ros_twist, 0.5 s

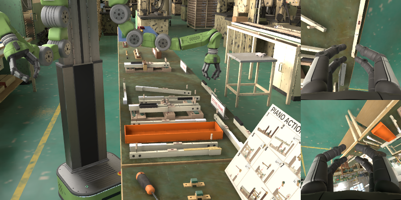R 469 -463 311, 53 24 -82, -8 97 24, 22, tips 18 -19 146, 18 19 146, -18 19 146, -18 -19 146. L 447 623 124, 0 -1 -100, 40 91 -1, 21, tips 18 18 146, 18 -19 146, -18 -18 146, -18 19 146. Base. Camera 1706 -781 634, -76 56 -34, 59 80 0

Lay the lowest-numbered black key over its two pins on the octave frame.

right_twist: {linear: {x: 0.000, y: 0.001, z: 0.001}, angular: {x: 0.00, y: 0.00, z: 0.00}}
right_gripper: {position: 0.022}
right_thumb: {thumb_x: 0.000, thumb_y: 0.000, thumb_z: 0.000}
right_index: {index_x: 0.000, index_y: 0.000, index_z: 0.000}
right_middle: {middle_x: 0.000, middle_y: 0.000, middle_z: 0.000}
right_ring: {ring_x: 0.000, ring_y: 0.000, ring_z: 0.000}
left_twist: {linear: {x: -0.019, y: 0.046, z: -0.080}, angular: {x: 0.00, y: 0.00, z: -0.17}}
left_gripper: {position: 0.021}
left_thumb: {thumb_x: 0.000, thumb_y: 0.000, thumb_z: 0.000}
left_index: {index_x: 0.000, index_y: 0.000, index_z: 0.000}
left_middle: {middle_x: 0.000, middle_y: 0.000, middle_z: 0.000}
left_ring: {ring_x: 0.000, ring_y: 0.000, ring_z: 0.000}
cmd_vel: {linear: {x: 0.000, y: 0.000}, angular: {z: 0.000}}
